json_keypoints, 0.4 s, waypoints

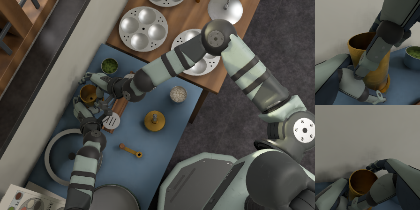R 610 -5 89, 23 56 -79, 93 -37 0, 77, tips 13 -5 104, 20 85 104, 5 84 105, -9 34 55. L 608 -1 15, 13 -66 -74, -98 -20 1, 64, tips 13 0 105, 20 -77 106, 7 -77 105, -9 -36 46. Base. Camera 252 125 1272, 13 -19 -97, -80 -61 1
{"right": {"points": [582.9, -72.2, 184.5, 565.5, 13.4, 89.0, 655.3, -22.7, 89.3], "thumb": [12.7, -4.8, 104.4], "index": [19.9, 85.3, 104.4], "middle": [5.3, 83.9, 104.8], "ring": [-8.5, 33.6, 55.4]}, "left": {"points": [592.4, 78.5, 103.9, 566.6, -9.2, 15.5, 649.0, 7.5, 14.9], "thumb": [13.1, -0.2, 104.8], "index": [19.8, -76.7, 106.1], "middle": [6.8, -77.1, 105.0], "ring": [-8.7, -36.3, 46.4]}, "base": [0.0, 0.0, 0.000]}

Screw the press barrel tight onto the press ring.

{"right": {"points": [638.8, -74.3, 183.7, 568.8, -20.8, 89.1, 659.8, 10.7, 88.6], "thumb": [12.8, -5.2, 104.4], "index": [20.1, 84.1, 104.9], "middle": [5.3, 83.9, 105.0], "ring": [-8.5, 33.6, 55.7]}, "left": {"points": [592.9, 77.2, 103.1, 573.9, -9.0, 14.7, 641.9, 4.8, 13.8], "thumb": [16.0, -39.6, 99.7], "index": [18.1, -57.5, 105.5], "middle": [5.4, -56.5, 102.2], "ring": [-8.7, -35.8, 46.8]}, "base": [0.0, -0.2, 0.000]}
